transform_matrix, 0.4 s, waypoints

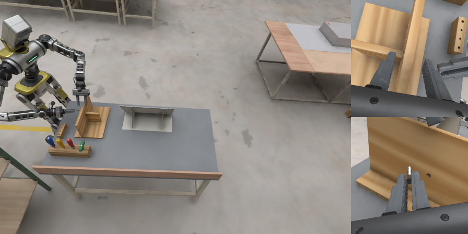R 477 -161 123, 73 64 -25, 68 -61 41, 8. L 556 -124 198, 19 -54 -82, -95 -33 0, 42. Base. Camera 1452 -892 1437, -12 60 -79, 94 31 10
right matrix: -0.107 0.677 0.729 0.477 0.469 -0.612 0.637 -0.161 0.877 0.409 -0.252 0.123; gripper: 0.008
left matrix: 0.268 -0.945 0.187 0.556 -0.773 -0.327 -0.544 -0.124 0.576 0.001 -0.818 0.198; gripper: 0.042
base: 0.000 0.000 0.000

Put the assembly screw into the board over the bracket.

right matrix: -0.273 0.408 0.871 0.482 0.620 -0.618 0.484 -0.166 0.735 0.672 -0.084 0.100; gripper: 0.006
left matrix: 0.279 -0.940 0.199 0.556 -0.768 -0.342 -0.542 -0.124 0.577 -0.002 -0.817 0.198
